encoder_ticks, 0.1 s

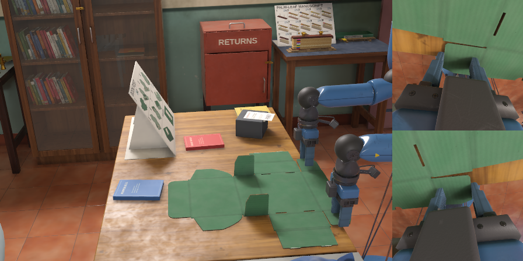R joints -6 -8 100 4 -91 6, 383 -169 24, 0 7 -100, 0 -100 -7, 52. L joints -6 -8 98 4 -90 6, 382 169 17, 0 -7 -100, 0 -100 7, 52. Torso joints 756. Base. Camera 830 1241 788, -4 -91 -41, -100 6 -4
1983,1955,3181,2095,1012,2117,52,1983,1957,3165,2096,1025,2112,52,756,0,0,2048

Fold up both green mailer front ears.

1977,1956,3204,2107,991,2119,50,1982,1956,3182,2106,1009,2114,50,757,0,0,2048
